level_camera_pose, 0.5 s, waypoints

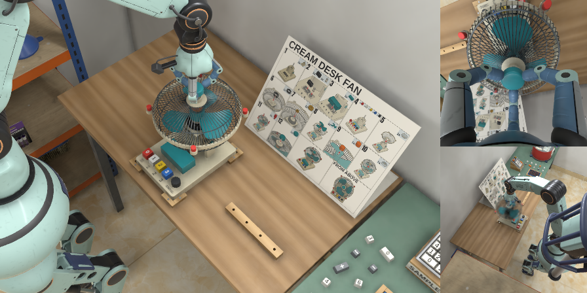R -59 910 821, 0 100 1, 6 -1 100, 34, tips 0 -26 132, 21 12 132, -21 12 132. Base. Camera 1168, 0 81 58, 100 0 0
R485728455500600501506499600034t500500500i500500500m500500500 B500500500

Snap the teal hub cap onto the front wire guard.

R485730455500600501506499600019t500505497i491495495m509494495
